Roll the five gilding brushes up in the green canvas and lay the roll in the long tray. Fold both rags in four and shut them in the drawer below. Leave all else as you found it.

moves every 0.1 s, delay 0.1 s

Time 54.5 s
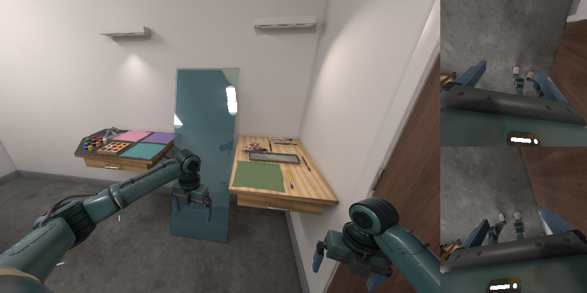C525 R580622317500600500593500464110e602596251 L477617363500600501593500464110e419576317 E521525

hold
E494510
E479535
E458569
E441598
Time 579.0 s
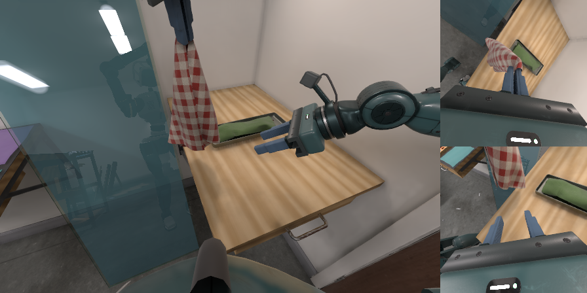C542 R526565329428562531540500592046e629531272 L486514342501589545566465567004e421496294 E498542

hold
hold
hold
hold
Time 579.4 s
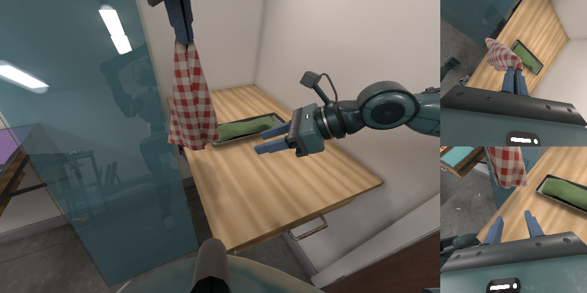C542 R526565329428562531540500592046e629531272 L486514342501589545566465567004e421496294 E498542

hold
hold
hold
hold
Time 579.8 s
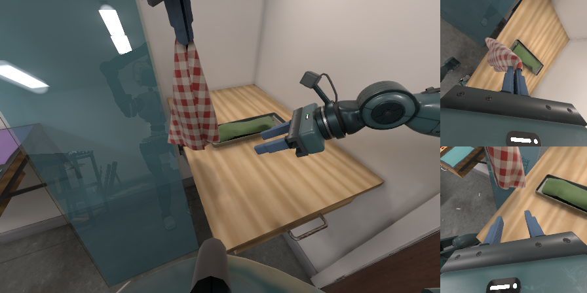C542 R526565329428562531540500592046e629531272 L486514342501589545566465567004e421496294 E498542

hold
R496501501501498503497
R492503502502496506496
R487505502503494510500
R484505503503492513497
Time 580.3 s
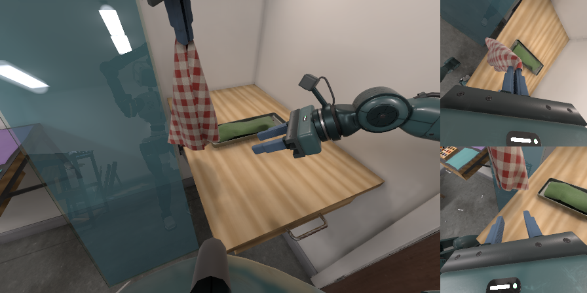C542 R522566330422555529535501594042e629533273 L486514342501589545566465567004e421496294 E498542

R483506503503491514500
R483506504504491514500
R483506503504491514500
R483505503504491514495
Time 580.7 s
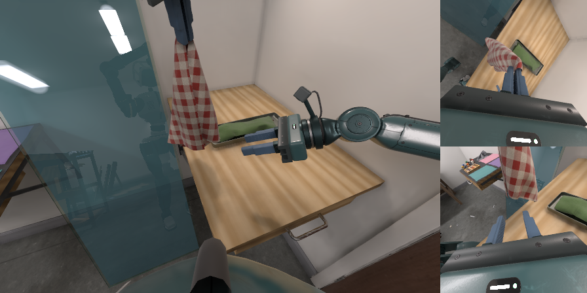C542 R515568331409537520523503597039e626543277 L486514342501589545566465567004e421496294 E498542

R483505503504491514500
R483505503504492514500
R483505503503493513500
R482504503503494511500e483537508
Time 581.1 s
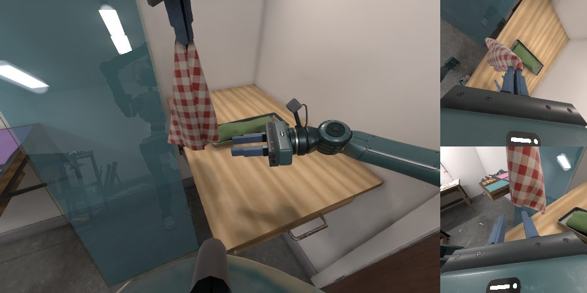C542 R508571332402518510511501599034e621557281 L486514342501589545566465567004e421496294 E498542

R478504502502496506500e481530510
R476504501e482519512
R479502501e486509511
R485502501500500500500e491504509
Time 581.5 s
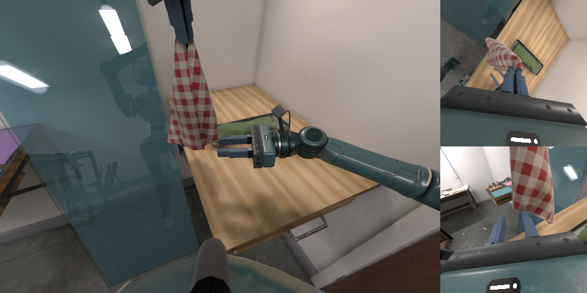C542 R499572333401512507507500600034e614567285 L486514342501589545566465567004e421496294 E498542

R492501501
hold
hold
hold
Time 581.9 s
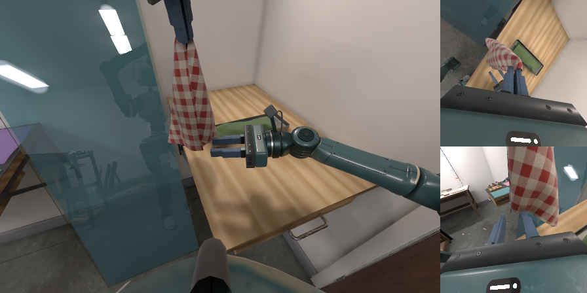C542 R497572333401512507507500600034e613567287 L486514342501589545566465567004e421496294 E498542

hold
hold
hold
hold
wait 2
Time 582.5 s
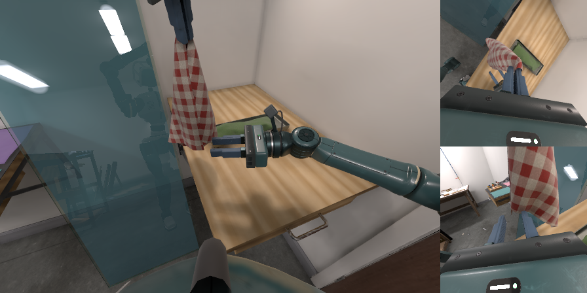C542 R497572333401512507507500600034e613566287 L486514342501589545566465567004e421496294 E498542

hold
hold
R497501499500500503496
R494503498501500506494
R491504499501500506500
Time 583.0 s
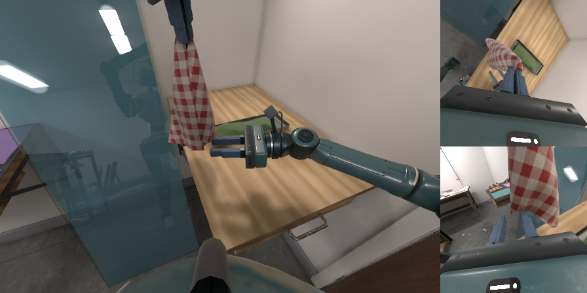C542 R496572333401508507507500600028e612570286 L486514342501589545566465567004e421496294 E498542

R489502500500500505500
R486500500e488514502
R485500500500500501500e487510505
R485500501e489504507
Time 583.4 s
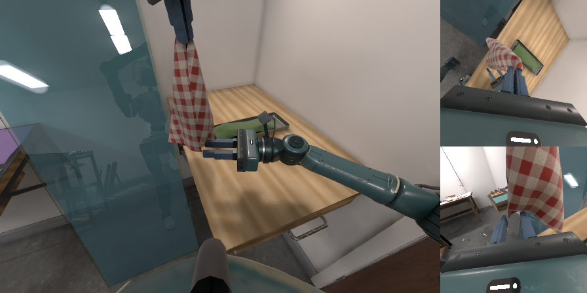C542 R491573333400503507507500600028e607576287 L486514342501589545566465567004e421496294 E498542

R485500501e490500509
R488500501e492500507
R491500500e495500505
Re498499503
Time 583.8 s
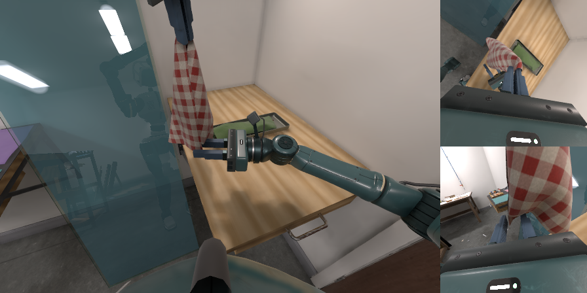C542 R485573333400503507507500600028e604576290 L486514342501589545566465567004e421496294 E498542

R499500500
hold
R500500500
hold
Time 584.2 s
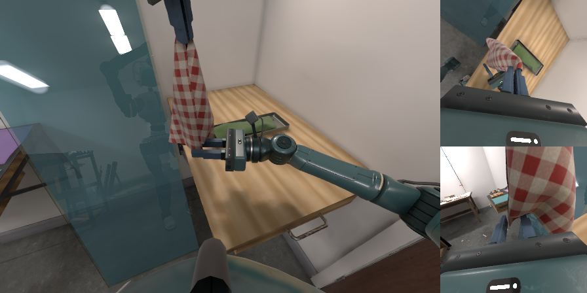C542 R485573333400503507507500600028e603575290 L486514342501589545566465567004e421496294 E498542

hold
R500500500500500500494
hold
R500500500500500500494
hold
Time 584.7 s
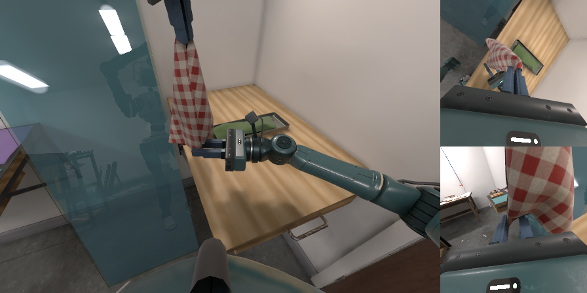C542 R485573333400504507507500600018e603575290 L486514342501589545566465567004e421496294 E498542

R500500500500500500494
hold
R500500500500500500497
hold
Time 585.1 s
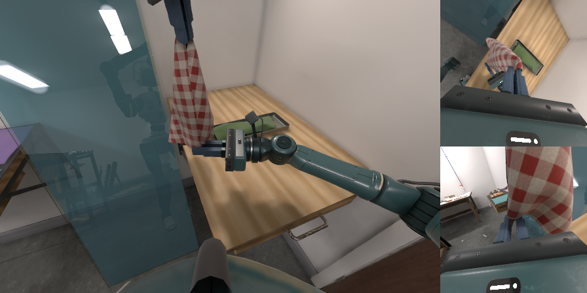C542 R485573333400504507507500600007e603575290 L486514342501589545566465567004e421496294 E498542

R500500500500500500497
hold
hold
hold
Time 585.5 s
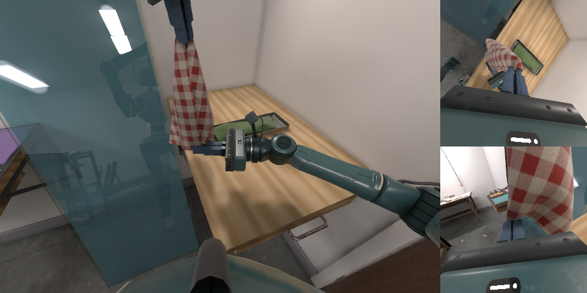C542 R485573334400504507507500600002e603575290 L486514342501589545566465567004e421496294 E498542

R500500500500500500497
hold
hold
R503500500500499498504 L500501499500503501500
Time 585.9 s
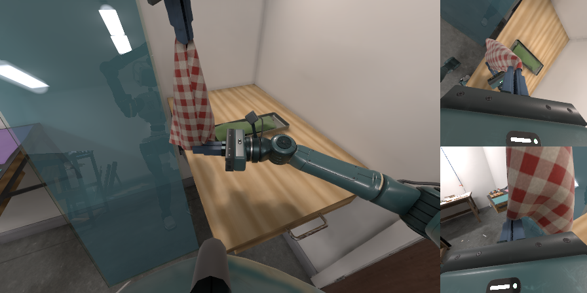C542 R485573334400504507507500600002e603575290 L486514342501589545566465567004e421496294 E498542

R507499500500499496500 L500503498499507503500
R512499499500497492500 L499504497498511504500
R515499499500496490500 L499505496498514506500
R516498499500496489500 L499506495498516506500
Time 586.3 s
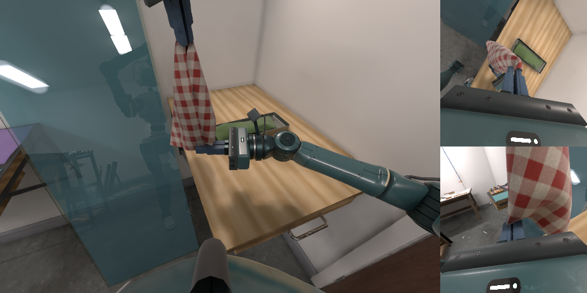C542 R489573333401511504504499600002e607569291 L486515341502590543574470559004e420497294 E498542

R516498499500496489500 L499507495498517506500e495502500
R516499499500496489500 L498507495498516506500
R516499499500496490500 L498505496498515506500
R514499499500496491500 L499505496498513505500
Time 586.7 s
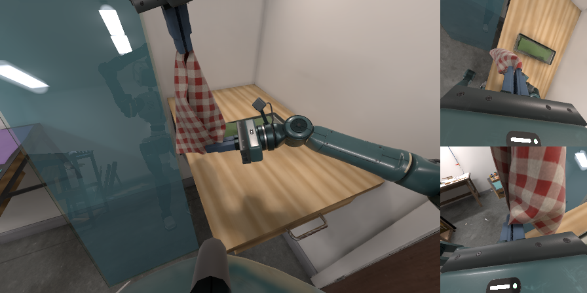C542 R494572333403525499499499600002e610562292 L485518339504591541587477543004e419498294 E498542

R509499499499497494500 L500503497498509504500
R505499500500499497500 L500502498499505502500
R502500500500500499500 L500501500
hold
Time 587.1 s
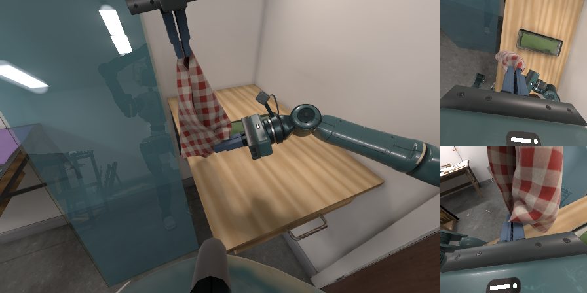C542 R499572333406534495495500600002e612557292 L485519338504593538594484531004e419499295 E498542

hold
hold
hold
hold
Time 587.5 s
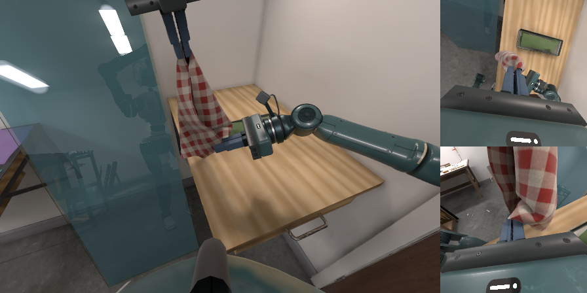C542 R499572333406534495495500600002e612557292 L485519338504593538594483530004e418500295 E498542

hold
hold
hold
hold
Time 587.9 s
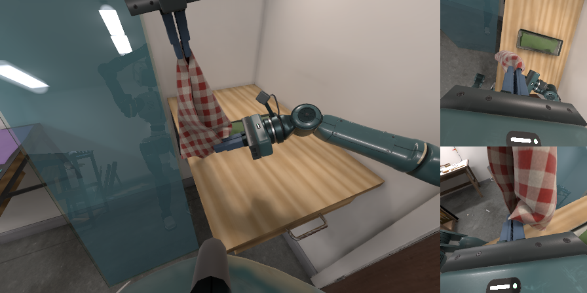C542 R499572333406534495495500600002e612557292 L485519338504593538594483530004e418500295 E498542

hold
hold
hold
R503498501501498498500e501492502 L500501498500504501500
R506497502502497495500e501488503 L500502497499507501500
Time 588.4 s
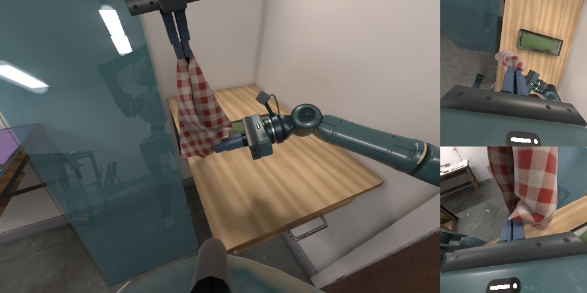C542 R499572332406534495495500600002e612556293 L485519338504593538594484530004e418500295 E498542

R509494503502497493500 L499504495499511502500
R512494503503496491500 L499505494499514503500
R514493503504495490500 L499506493498516503500
R514493504503495489500 L499505493498516503500
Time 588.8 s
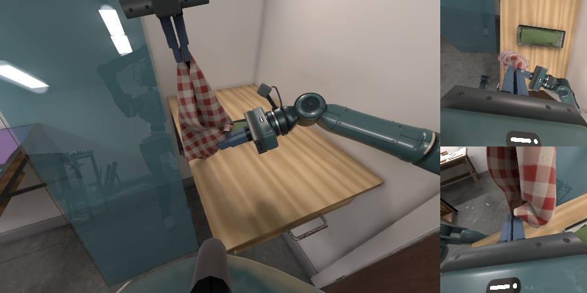C542 R503570334411544492489497599002e612550294 L485521336507593535598487513004e416502295 E498542

R514493504503496490500 L498506493498516503500
R514492504504495490500 L498506493498516503500
R514492504504495490500 L499505493498515503500
R513493503503495490500 L499505493499515503500
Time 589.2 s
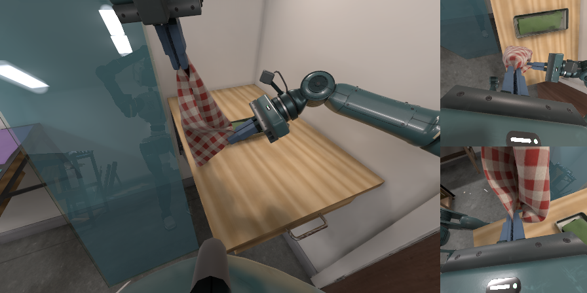C542 R509566335419557489482494598002e611544295 L484524333511595531599492490004e414505296 E498542

R514493504503496490500 L499506493499516503500
R515492504503496489500 L499506492498516503500e496503499
R515492504504495489500e497483503 L498506493498516504500e496502499
R514492504504495490500e496483503 L498505493498516503500e495499497
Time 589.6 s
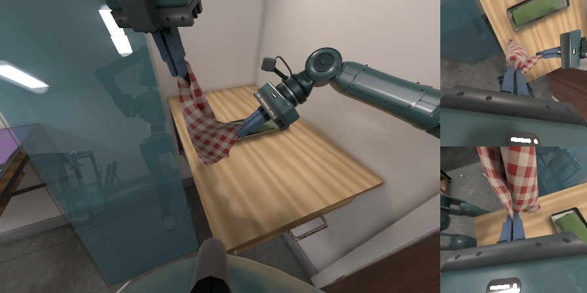C542 R515563337429570487475493597002e610538297 L484526330513596526595496468004e412506296 E498542

R513490504503496490500 L499506494499516502500e495497496
R512488503502498489500 L499506495499516502500e494500497
R512485504502499489500 L499506496499516502500
R512484504502499489500 L499506496499516501500
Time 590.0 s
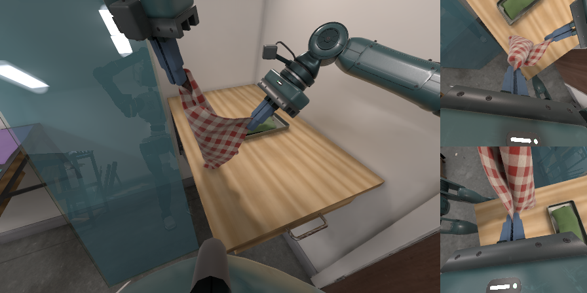C542 R521559338441580487469493595002e608531298 L483529328515597521585499447004e410507295 E498542

R511483504502498489500 L500507496500516501500
R511483503502498489500 L499506495500516501500
R511483503502499489500 L499506495499516501500
R512483504502499489500 L499506496499516501500
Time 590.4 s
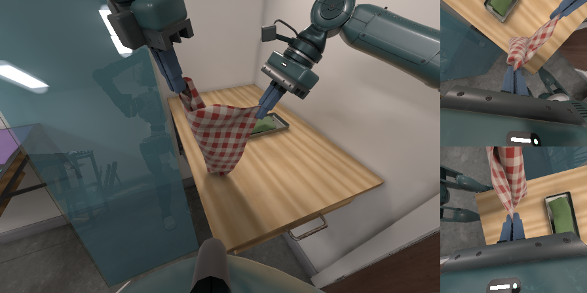C542 R526552340455588488466495594002e604524300 L483531326518597517570500429004e409511296 E498542

R511483503502499489500 L499506496499516501500
R511483503502499489500 L499507496500516501500
R511483503502499489500 L499506495500516501500
R511483504502499490500 L499506495499515501500
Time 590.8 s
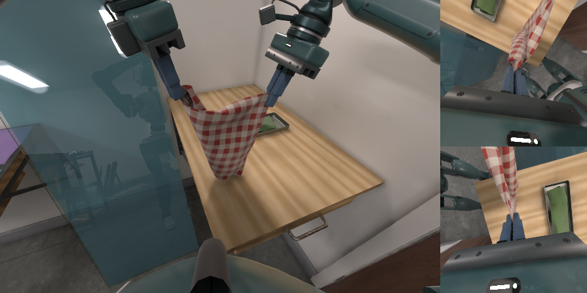C542 R530544341470595491465498594002e600517301 L483534324519597512551500414004e408514297 E498542

R509486503501499491500 L499505496499512501500
R507490502501499493500 L499504498500509501500
R504495501 L500502499500505501500
Le500498499
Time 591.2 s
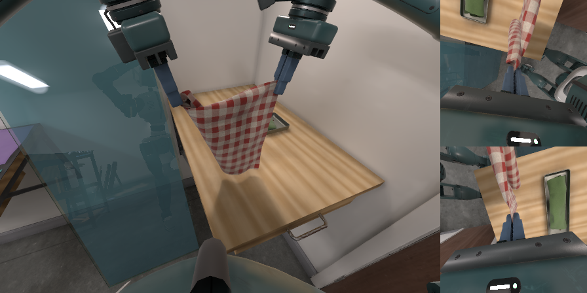C542 R534539342481598492463500593002e597513301 L482536323520598508537500407004e408516297 E498542

Re501498498
hold
hold
hold
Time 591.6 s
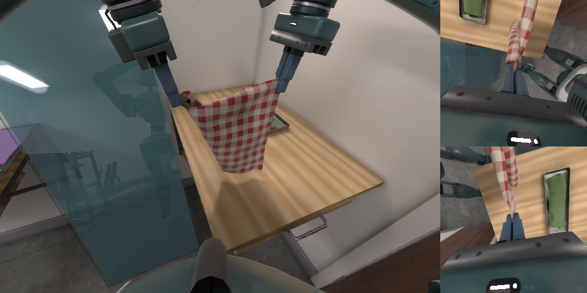C542 R534539343481598492463500593002e597512301 L482536323519598507536500407004e408515297 E498542

hold
hold
hold
hold
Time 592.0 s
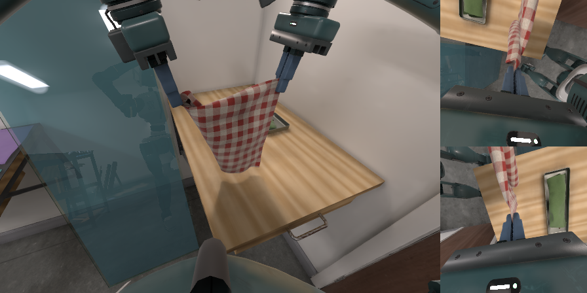C542 R534539343481598492463500593002e597513301 L482536323519598507536500407004e408515297 E498542

hold
hold
hold
hold
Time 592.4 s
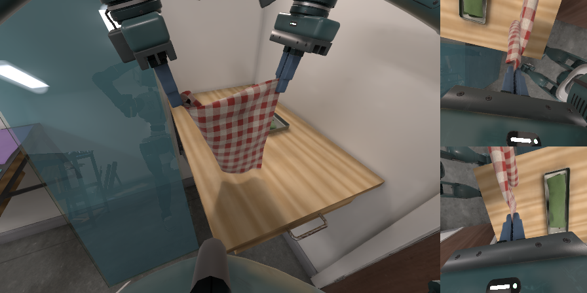C542 R534539343481598492463500593002e597513301 L482536323519598507536500407004e408515297 E498542

hold
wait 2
R501500501 L499499500
R504500502 L497499499
R505500502 L496499499
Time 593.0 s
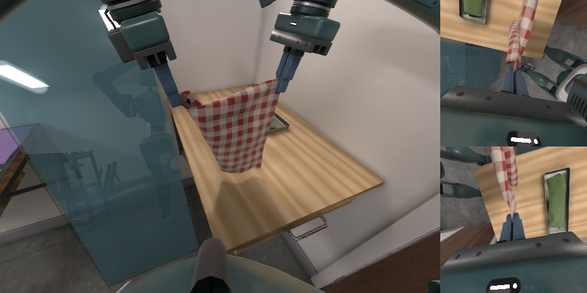C542 R535539343481598492463500593002e597513301 L482536323519598507536500407004e407515297 E498542

R506500502 L497499499
R506500502 L497499499
R506500502 L497499498
R506500502 L496499498
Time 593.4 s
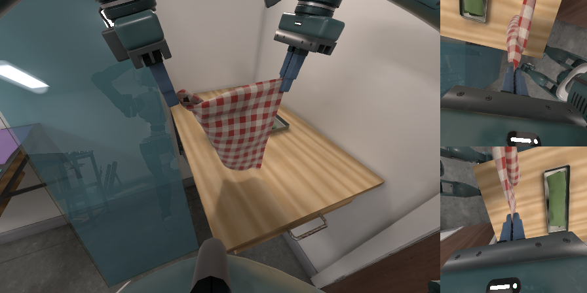C542 R537539344481598492463500593002e598513300 L480535322519598507536500407004e406515296 E498542

R505500502 L496498499
R504500502
hold
hold
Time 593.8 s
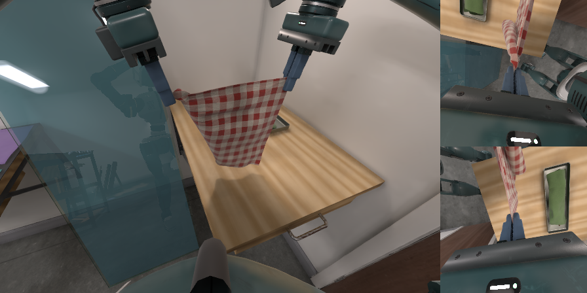C542 R539539344481598492463500593002e599513300 L480535322519598507536500407004e406515296 E498542

hold
hold
hold
L500500499
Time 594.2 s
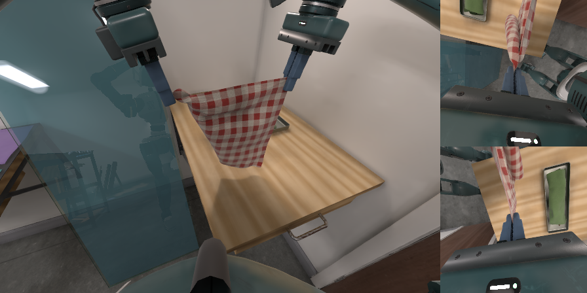C542 R539539344481598492463500593002e599513300 L480535322519598507536500407004e406515296 E498542

hold
hold
hold
L500500500500497500500
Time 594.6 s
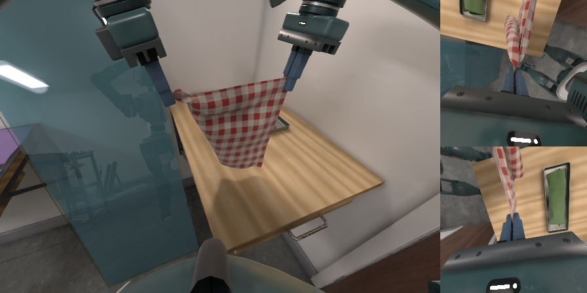C542 R539539344481598492463500593002e599513300 L480535321519598507536500407004e406515296 E498542

L500500500499493499500
L501500500498488499500
L501500500497485499500
L502500500496483499500
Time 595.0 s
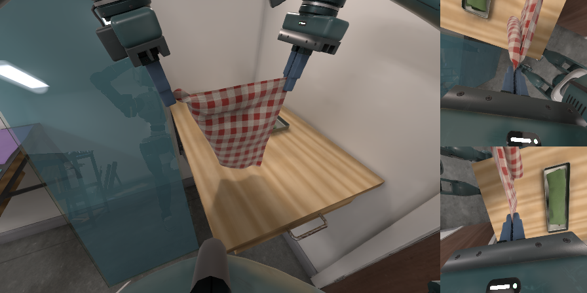C542 R539539344481598492463500593002e599513300 L480535321519598508550497413004e406514296 E498542

L502500500496483498500
L502499500497483498500
L501499500497483499500
L502500499497483499500e500493497
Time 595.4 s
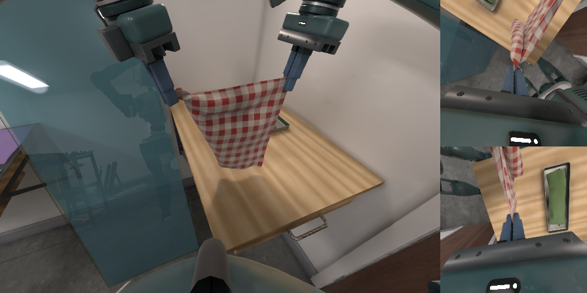C542 R539539344481598492463500593002e599513300 L480535322520598508570492429004e406513295 E498542

L502501499497483499500
L501500500497483499500
L501500500496483499500
L502500500496484498500
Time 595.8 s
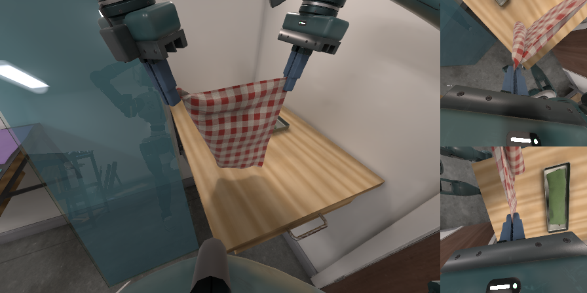C542 R539539344481598492463500593002e599513300 L481535321519598508585487449004e406511294 E498542

L502499500497484498500
L501499500497483499500
L502500499497483499500
L502500500496483498500
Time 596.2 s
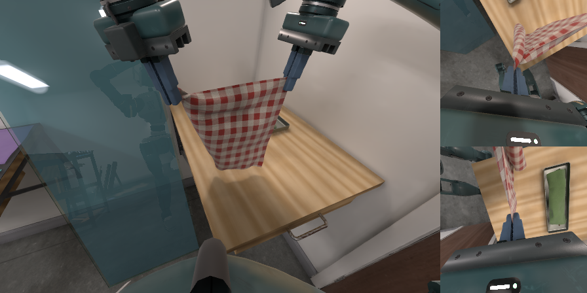C542 R539539344481598492463500593002e599513300 L482535321519598508594484471004e406510294 E498542

L502500500496484497500
L502499501497484497500
L502499501497484497500e497496496
L502500501496484496500
